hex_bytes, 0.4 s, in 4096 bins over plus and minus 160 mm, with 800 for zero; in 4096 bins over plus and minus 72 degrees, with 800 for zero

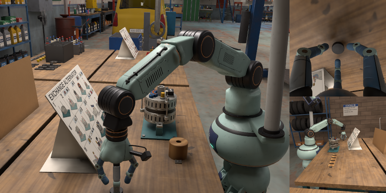R -67 500 679, 0 100 0, -81 0 -58, 54, tips 0 -35 146, 30 17 146, -30 17 146. Base. Camera 536, 1 32 95, 100 -3 0

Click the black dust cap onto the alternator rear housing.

8068018CE8008008009F4800800800800800800800800800800800800
